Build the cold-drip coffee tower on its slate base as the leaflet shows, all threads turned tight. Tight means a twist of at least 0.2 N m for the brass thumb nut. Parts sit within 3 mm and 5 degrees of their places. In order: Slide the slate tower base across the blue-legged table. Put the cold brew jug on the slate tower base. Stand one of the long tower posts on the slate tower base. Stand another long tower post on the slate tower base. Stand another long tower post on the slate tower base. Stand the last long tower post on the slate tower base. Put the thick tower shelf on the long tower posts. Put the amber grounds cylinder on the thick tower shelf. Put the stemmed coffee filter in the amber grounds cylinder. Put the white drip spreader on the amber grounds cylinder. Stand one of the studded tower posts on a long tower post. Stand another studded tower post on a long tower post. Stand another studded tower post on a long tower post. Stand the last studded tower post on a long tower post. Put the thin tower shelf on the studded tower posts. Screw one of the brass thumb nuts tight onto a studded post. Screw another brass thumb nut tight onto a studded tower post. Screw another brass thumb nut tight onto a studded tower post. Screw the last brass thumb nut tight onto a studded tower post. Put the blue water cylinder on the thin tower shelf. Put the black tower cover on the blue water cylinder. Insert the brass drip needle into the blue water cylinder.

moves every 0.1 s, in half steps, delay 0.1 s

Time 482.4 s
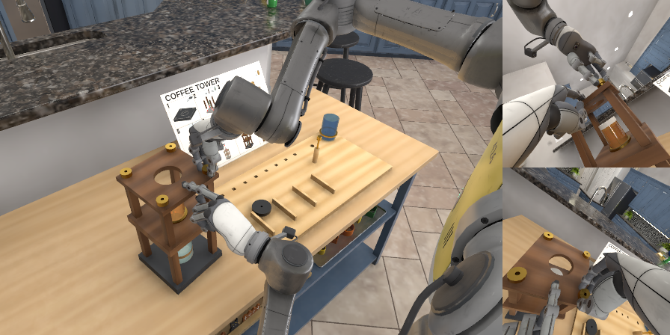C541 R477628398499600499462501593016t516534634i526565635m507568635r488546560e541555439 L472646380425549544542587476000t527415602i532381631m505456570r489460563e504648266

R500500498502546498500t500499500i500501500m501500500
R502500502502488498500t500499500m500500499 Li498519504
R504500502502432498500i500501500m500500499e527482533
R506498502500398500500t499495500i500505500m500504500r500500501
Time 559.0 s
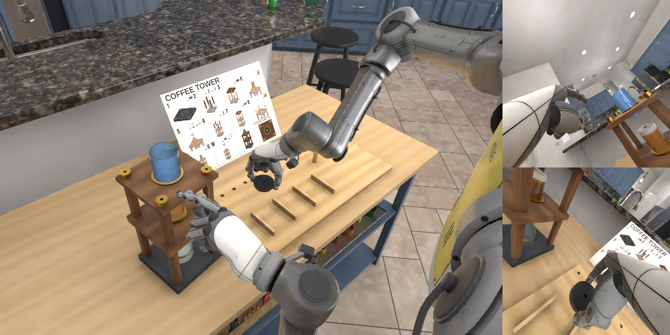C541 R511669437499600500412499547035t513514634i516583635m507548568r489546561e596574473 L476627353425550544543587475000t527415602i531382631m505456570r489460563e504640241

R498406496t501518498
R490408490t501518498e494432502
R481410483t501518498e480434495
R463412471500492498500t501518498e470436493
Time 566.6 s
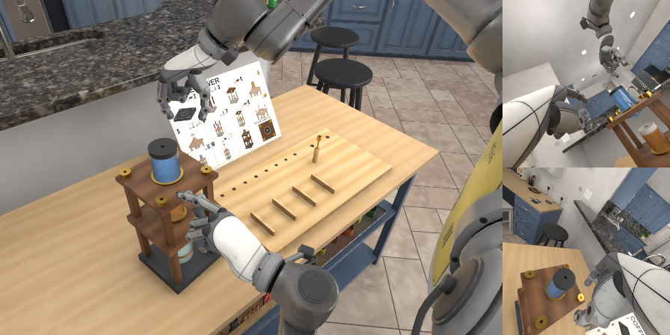C541 R472603413499600500401499515025t514520634i516577635m507547580r489543572e570529457 L476627353425550544543587475000t527415602i531382631m505456570r489460563e504640241

R576542568500522500500t501507500i500496500e565526544
R576542568500522498500t499501500i500494499r500500499
R574540570500522498500i500499500r500500499
R574540570500524498500t500501500r499500500
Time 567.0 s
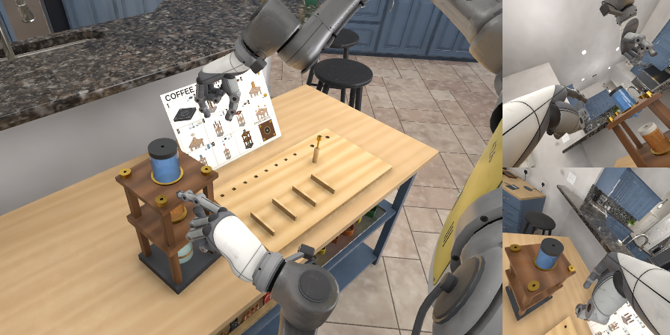C541 R486611426499600500404499528019t514525634i517573635m507547580r489543571e585534466 L476627353425550544543587475000t527415602i531382631m505456570r489460563e504640241

R574540570500524498500t500504500i500498500r500500501
R576540568500522498500t501511498i501490498m500500498r500500498e569524524
R576540568500522500500t500502500i499500500m500500501r501500500e571520520
R574540568500522500500m500500501e570520516
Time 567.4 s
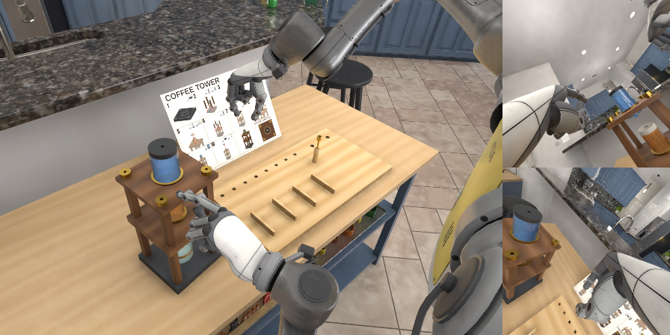C541 R501620441499600500410500544010t515531633i517568634m507547579r489543570e601540472 L476627353425550544543587475000t527415602i531382631m505456570r489460563e504640241

R574540568500522498500i499505501r500500501e566522512
R574540568502522498500e566522510
R574540568502522500500e566520506
R574540568500524500500e566518504
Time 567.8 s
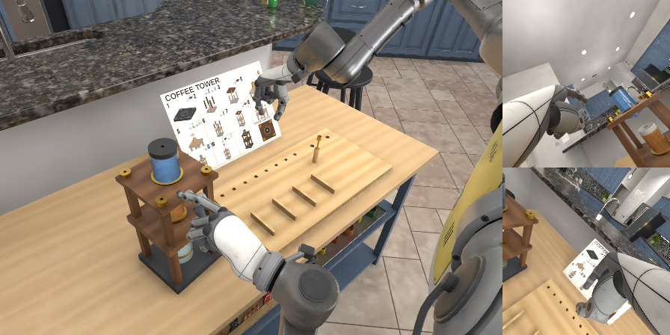C541 R519630458499600500420499560016t515528634i516573635m507547580r489543571e616544474 L476627353425550544543587475000t527415602i531382631m505456570r489460563e504640241

R574540568500524500500e560516500
R574540568500522500500
R574540568500522498500
R574540568500524498500
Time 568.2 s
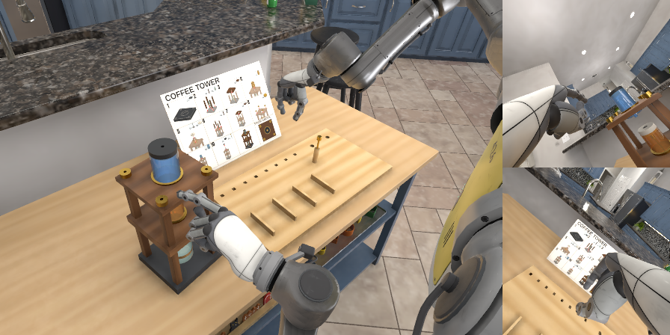C541 R532637471499600500430500571016t515528634i516573635m507547580r489543571e630547474 L476627353425550544543587475000t527415602i531382631m505456570r489460563e504640241

R572540568500522500500
R572540568502522500500e540508493
R570538564502526500500e530506495
R562540558500528500500
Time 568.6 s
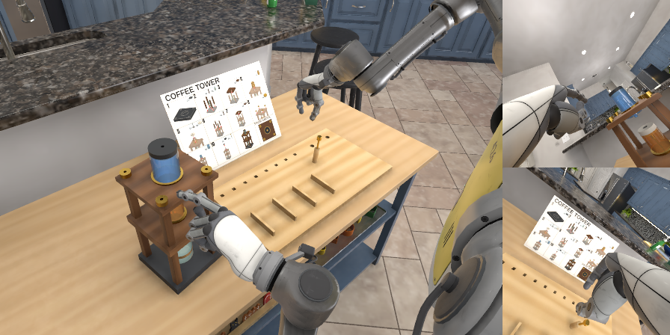C541 R547646486500600500443500582016t515528634i516573635m507547580r489543571e639549472 L476627353425550544543587475000t527415602i531382631m505456570r489460563e504640241

R554552550500522500500
R549564542502512500500
R533570529502504500500
R519568517
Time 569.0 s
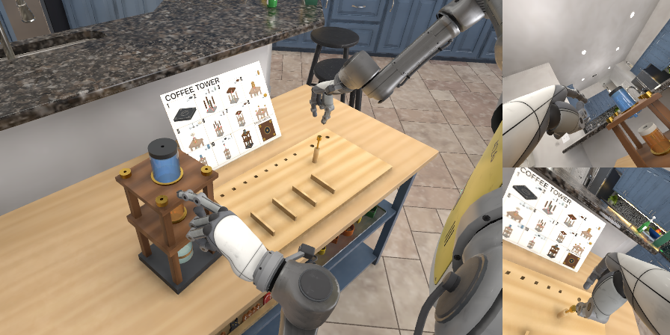C541 R559659496500600500454500589016t515528634i516573635m507547580r489543571e641555472 L476627353425550544543587475000t527415602i531382631m505456570r489460563e504640241

R508554506
R504538498e482522505
R502518496
hold
